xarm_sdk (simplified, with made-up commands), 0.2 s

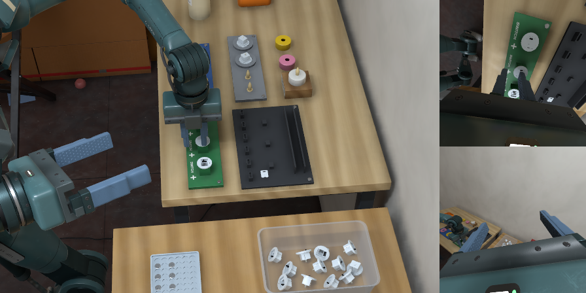R 401 -185 1280, 81 58 -7, 56 -74 37, 110. L 421 243 846, 0 0 -100, 99 16 0, 24. Base. Camera 592 -748 1946, -8 66 -75, 100 9 -3
right.set_servo_cartesian([400.8, -185.1, 1280.0, 100.5, -67.7, 116.1])
right.set_gripper_position(850)
left.set_servo_cartesian([420.8, 243.0, 845.9, 180.0, -0.2, 99.0])
left.set_gripper_position(187)
base.move(0.0, 0.0, 0.0)

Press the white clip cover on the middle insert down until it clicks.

right.set_servo_cartesian([401.3, -185.0, 1280.4, 100.6, -67.7, 116.1])
left.set_servo_cartesian([438.9, 237.4, 856.0, 179.5, -1.0, 88.5])
left.set_gripper_position(207)
base.move(0.2, 0.0, 0.0)
